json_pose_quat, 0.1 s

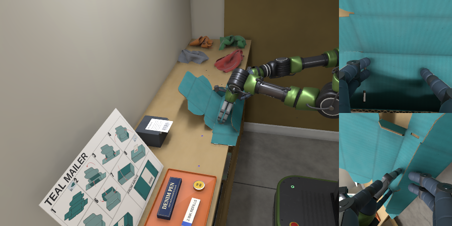R 492 -50 938, 66 34 -67, -55 -39 -74, 45, tips 0 -32 146, 12 31 147, -12 30 147. L 542 38 881, 30 2 -95, -4 -100 -4, 89, tips 0 54 145, 12 -52 147, -12 -53 146. Base. Camera 388 1133 1674, 30 -76 -58, -95 -30 -10
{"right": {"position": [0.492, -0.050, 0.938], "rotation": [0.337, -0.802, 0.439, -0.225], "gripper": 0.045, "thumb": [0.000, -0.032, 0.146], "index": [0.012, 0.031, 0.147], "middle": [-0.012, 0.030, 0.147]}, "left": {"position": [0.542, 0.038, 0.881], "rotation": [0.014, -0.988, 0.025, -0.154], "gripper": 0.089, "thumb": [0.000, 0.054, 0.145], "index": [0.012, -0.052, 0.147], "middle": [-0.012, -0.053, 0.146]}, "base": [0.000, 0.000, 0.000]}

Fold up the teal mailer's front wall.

{"right": {"position": [0.485, -0.050, 0.939], "rotation": [0.337, -0.802, 0.439, -0.224], "gripper": 0.048, "index": [0.012, 0.036, 0.147], "middle": [-0.012, 0.030, 0.146]}, "left": {"position": [0.538, 0.040, 0.870], "rotation": [0.019, -0.988, 0.030, -0.148], "gripper": 0.074, "thumb": [0.000, 0.051, 0.146], "index": [0.012, -0.053, 0.147], "middle": [-0.012, -0.049, 0.147]}}
